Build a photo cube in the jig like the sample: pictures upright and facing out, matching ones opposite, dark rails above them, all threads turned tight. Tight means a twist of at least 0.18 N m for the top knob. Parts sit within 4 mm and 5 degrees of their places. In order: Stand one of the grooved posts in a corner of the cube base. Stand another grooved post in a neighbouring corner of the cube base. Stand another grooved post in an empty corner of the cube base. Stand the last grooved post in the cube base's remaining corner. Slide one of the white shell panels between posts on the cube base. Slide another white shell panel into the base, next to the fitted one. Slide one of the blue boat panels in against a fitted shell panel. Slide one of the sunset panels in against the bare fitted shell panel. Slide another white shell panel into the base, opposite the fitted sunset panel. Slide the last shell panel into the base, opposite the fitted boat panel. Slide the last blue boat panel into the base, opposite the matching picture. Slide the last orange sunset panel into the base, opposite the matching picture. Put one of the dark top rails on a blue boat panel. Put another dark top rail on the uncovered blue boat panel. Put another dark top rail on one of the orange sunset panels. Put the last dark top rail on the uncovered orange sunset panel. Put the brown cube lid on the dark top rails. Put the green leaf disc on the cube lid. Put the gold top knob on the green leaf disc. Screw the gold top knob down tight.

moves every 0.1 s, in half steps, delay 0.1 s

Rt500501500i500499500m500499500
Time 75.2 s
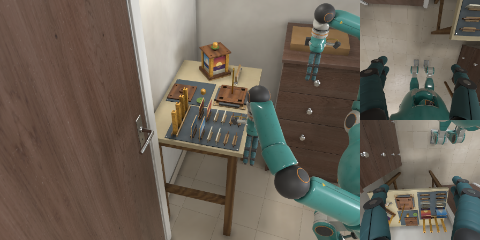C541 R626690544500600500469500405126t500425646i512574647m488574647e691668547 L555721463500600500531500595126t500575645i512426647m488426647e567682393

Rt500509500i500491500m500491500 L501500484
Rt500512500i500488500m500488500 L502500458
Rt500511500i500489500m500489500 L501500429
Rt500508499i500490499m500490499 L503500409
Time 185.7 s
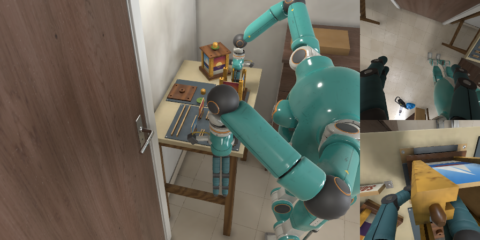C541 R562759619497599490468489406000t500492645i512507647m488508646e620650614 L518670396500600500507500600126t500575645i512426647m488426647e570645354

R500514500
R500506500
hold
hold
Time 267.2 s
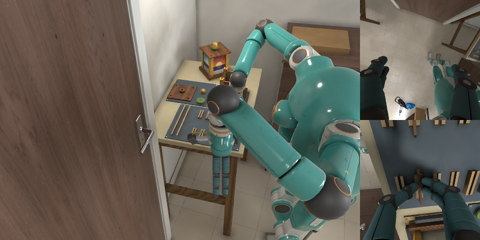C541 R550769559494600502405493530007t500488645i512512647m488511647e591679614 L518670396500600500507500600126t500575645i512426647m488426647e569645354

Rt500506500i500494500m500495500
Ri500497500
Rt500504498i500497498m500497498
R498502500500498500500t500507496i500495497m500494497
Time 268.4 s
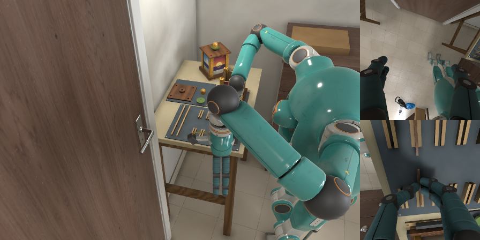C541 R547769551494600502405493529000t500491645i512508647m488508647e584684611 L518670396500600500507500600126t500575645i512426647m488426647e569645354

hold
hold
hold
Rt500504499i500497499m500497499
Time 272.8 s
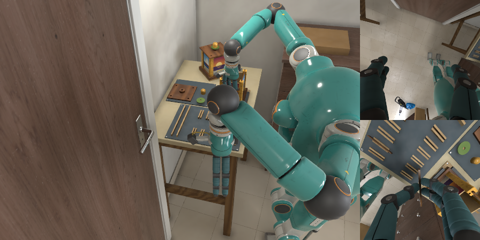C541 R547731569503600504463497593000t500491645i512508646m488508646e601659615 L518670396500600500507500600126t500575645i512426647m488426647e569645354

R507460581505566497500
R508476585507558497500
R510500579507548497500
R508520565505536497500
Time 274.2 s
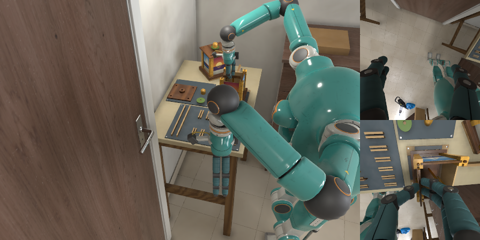C541 R550730596510599506528492596000t500491645i512508646m488508646e613652614 L518670396500600500507500600126t500575645i512426647m488426647e569645354

R502512498
R502514498
R500510500
R498508502
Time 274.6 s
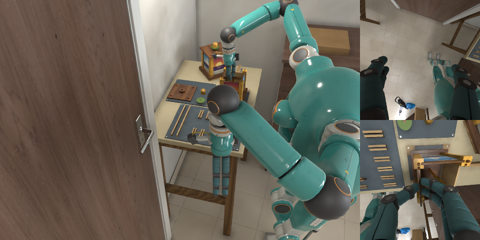C541 R550732596510599506528492596000t500491645i512508646m488508646e613653614 L518670396500600500507500600126t500575645i512426647m488426647e569645354

R495508503
R495508503
R498508502502500500500
R502506498503500505500
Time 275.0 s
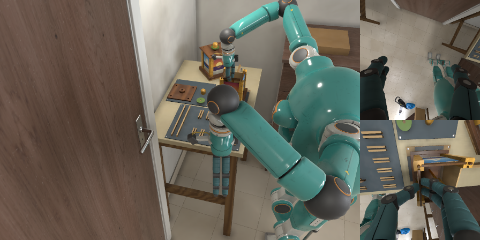C541 R550734596510599506528492596000t500491645i512508646m488508646e612654615 L518670396500600500507500600126t500575645i512426647m488426647e569645354

R505504497502498509500
R504502499504498509500
R502502498505498507500
hold
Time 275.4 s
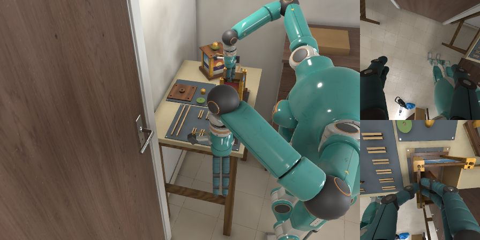C541 R550735596506599508528491596000t500491645i512508646m488508646e614652614 L518670396500600500507500600126t500575645i512426647m488426647e569645354

R500500498500500502500
hold
R502500500
hold
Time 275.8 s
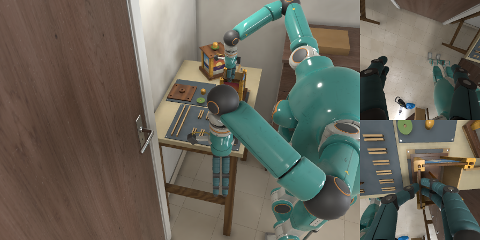C541 R550735596504600509527490596000t500491645i512508646m488508646e615651614 L518670396500600500507500600126t500575645i512426647m488426647e569645354

R500502500
R500506500
R500510500502500498500
R500508500
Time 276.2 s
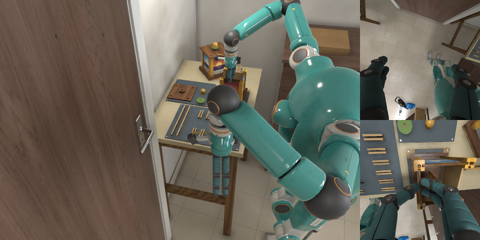C541 R550735596504600509528490596000t500491645i512508646m488508646e615652614 L518670396500600500507500600126t500575645i512426647m488426647e569645354

hold
hold
Rt500506498i500496499m500496499
Rt500502499i500499499m500499499
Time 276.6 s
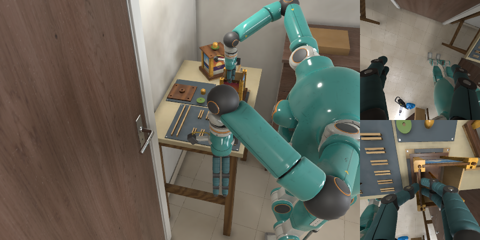C541 R550736596504599510527489596000t500491645i512508646m488508646e614652614 L518670396500600500507500600126t500575645i512426647m488426647e569645354

Rt500499500i500501500m500501500
Rt500498500i500502500m500502500
Rt500497500i500503500m500503500
Rt500496500i500504500m500504500
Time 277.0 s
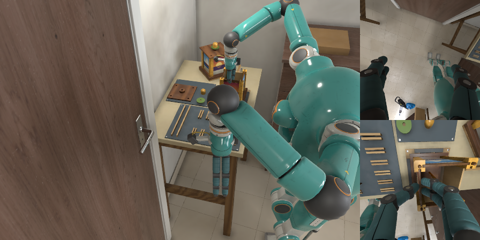C541 R550736596504599510527489596003t500490645i512510646m488510646e614652614 L518670396500600500507500600126t500575645i512426647m488426647e569645354

Ri500503500m500503500
Rt500497500
Ri500501500m500501500
Ri500501500m500501500
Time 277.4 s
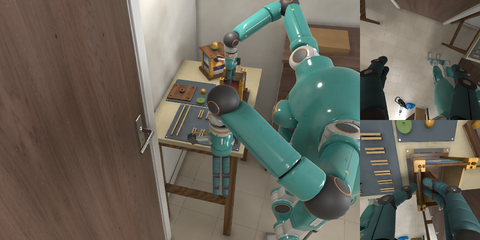C541 R550736596504599510527489596011t500485645i512513646m488513646e614652614 L518670396500600500507500600126t500575645i512426647m488426647e569645354

Rt500499500
hold
R498498500
R498480498
R498460491500502500500
R493454472500508502500
R485460448500516502500
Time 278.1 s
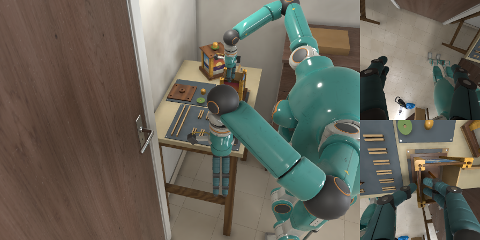C541 R550732595504599510528489595012t500485645i512514646m488514646e614651614 L518670396500600500507500600126t500575645i512426647m488426647e569645354

R478474423500532502500
R473490403497548504500e430536503
R477512396497562504500e419540499
R481528397497570504500e414542492
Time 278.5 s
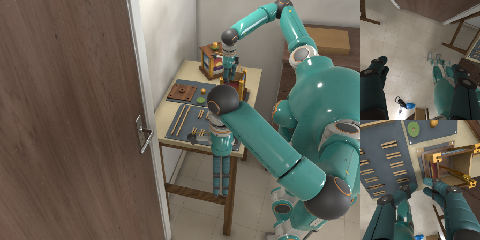C541 R546726580504600508549491587012t500485645i512514646m488514646e605656615 L518670396500600500507500600126t500575645i512426647m488426647e569645354

R488542404497574504500
R490548411497576504500
R492552413498578502500
R494556413498576502500
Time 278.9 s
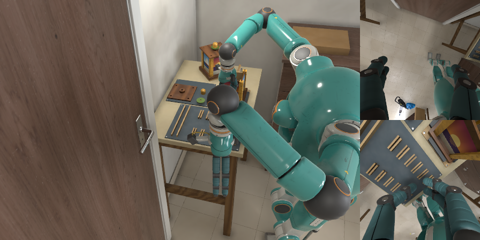C541 R543734559505600505586493550012t500485645i512514646m488514646e588666612 L518670396500600500507500600126t500575645i512426647m488426647e569646354

R492564411498576502500
R492570411498574502500
R493578417498566500500e437566456
R495582430498554500500
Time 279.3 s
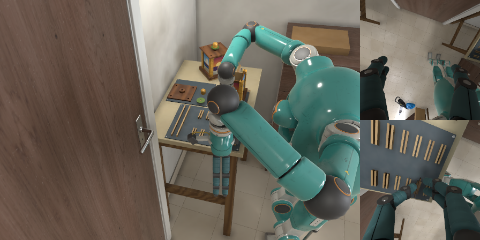C541 R541748539506600501600494497012t500485645i512514646m488514646e572680605 L518670396500600500507500600126t500575645i512426647m488426647e569645354

R496572455498534500500
R500556478500516500500
R500530492
R500512498
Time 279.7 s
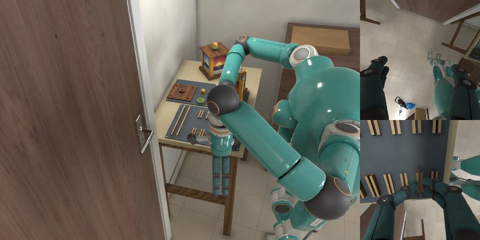C541 R540763529507600499595493471012t500485645i512514646m488514646e564691598 L518670396500600500507500600126t500575645i512426647m488426647e569645354

hold
hold
hold
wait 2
R500508500498500500500t500502500i500499500m500499500
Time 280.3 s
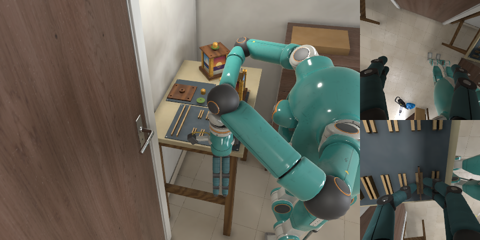C541 R540764528506600499595493470012t500485645i512514646m488514646e564692597 L518670396500600500507500600126t500575645i512426647m488426647e569645354

R502518500t500505498i500496499m500496499
R502522500t500501500i500499500m500499500
R502520500t500504499i500497499m500497499
Rt500499500i500500501m500501500
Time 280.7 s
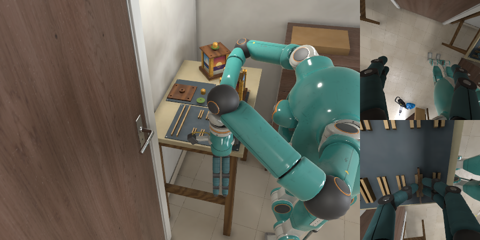C541 R541768528507600498595493470007t500487645i512512646m488512646e565694598 L518670396500600500507500600126t500575645i512426647m488426647e569645354

Rt500503499i500497499m500498499
R498500500t500498501i500501501m500502501
Rt500502500i500499499m500499500
Rt500504499i500497499m500497499
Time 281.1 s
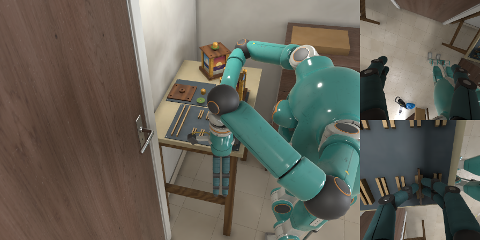C541 R541769528507600498595493470006t500488645i512511646m488512646e565695597 L518670396500600500507500600126t500575645i512426647m488426647e569645354

Rt500502500i500497500m500497500
Rt500503501i500497501m500497501
Rt500497501i500502501m500497501
Rm500496500
